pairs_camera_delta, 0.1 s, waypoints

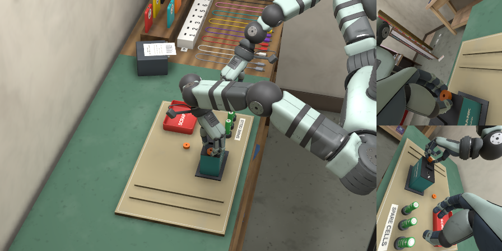R 140 -107 1989, -2 75 67, -75 43 -50, 34, tips 12 16 104, 20 63 105, 5 62 105, -8 34 55. L 66 70 1840, -2 75 66, -72 -47 51, 15, tips 13 -26 104, 21 -53 106, 5 -53 105, -8 -34 51. Base. Camera 2236, 2 -75 -66

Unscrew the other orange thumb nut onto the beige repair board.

R: position x=+0 y=+0 z=+0 grip=-1 thumb thumb_x=+0 thumb_y=+0 thumb_z=+0 index index_x=+0 index_y=-1 index_z=+0 middle middle_x=+0 middle_y=+0 middle_z=+0 ring ring_x=+0 ring_y=+0 ring_z=+0 | L: position x=-1 y=+0 z=+1 rotation rx=+0.8 ry=-28.4 rz=-25.0 grip=-14 thumb thumb_x=+1 thumb_y=-12 thumb_z=-4 index index_x=-2 index_y=+8 index_z=-2 middle middle_x=+0 middle_y=+7 middle_z=-3 ring ring_x=+0 ring_y=+0 ring_z=-2 | base forward=+1 left=+1 turn_left=+0.0
